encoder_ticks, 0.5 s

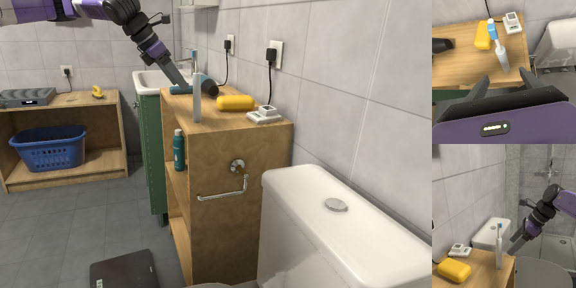R joints -5 95 89 127 119 76 -74, 630 -433 137, 34 -46 -82, -80 -60 0, 80. Torso joints 449. Camera -236 -721 318, 90 17 -40, 19 -98 1
1996,3130,3061,3499,3401,2918,1204,80,449

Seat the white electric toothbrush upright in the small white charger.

2059,3105,3088,3369,3417,2879,1261,50,449
